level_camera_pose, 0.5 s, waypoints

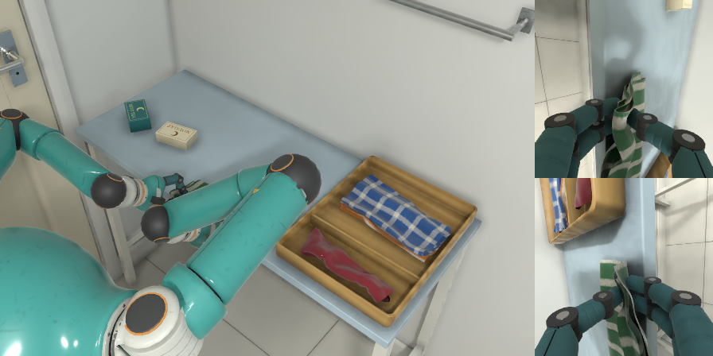R -61 933 824, 61 63 48, -42 77 -48, 0, tips 0 -6 143, 12 10 146, -12 12 144. L -204 935 944, 51 63 59, 41 -78 47, 1, tips 0 9 143, 12 -10 145, -12 -9 145. Base. Camera 966, 1 68 73, 100 -1 0
R485733456561563548458577452000t500500500i500500500m500500500 L449734486551563559541422547001t500500500i500500500m500500500 B500500500

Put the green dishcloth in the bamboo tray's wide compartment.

R497691469523593527439536430000t500509496i500491496m500496498 L461691500525593528561462570000t500492496i500507497m500506497 B501499500
